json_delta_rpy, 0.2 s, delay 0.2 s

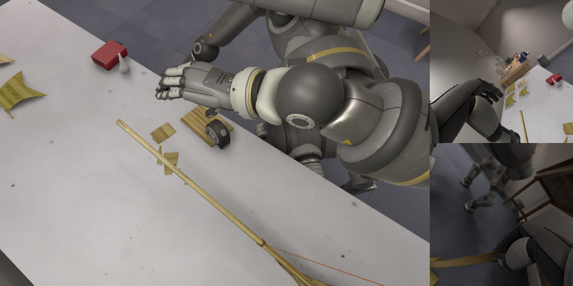R 561 -56 304, -1 25 -97, -66 72 19, 0, tips 13 34 103, 18 43 105, 3 42 105, -10 38 102, -23 40 92. L 572 272 1092, 38 -26 -89, -74 50 -45, 66, tips 12 0 104, 18 -79 105, 4 -78 106, -11 -79 102, -23 -80 90. Camera 578 566 1466, -8 -48 -87, -99 14 1

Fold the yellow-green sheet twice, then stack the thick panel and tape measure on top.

{"right": {"position": {"x": 3.2, "y": 2.2, "z": 9.4}}, "left": {"position": {"x": 0.0, "y": -0.1, "z": 0.0}}}
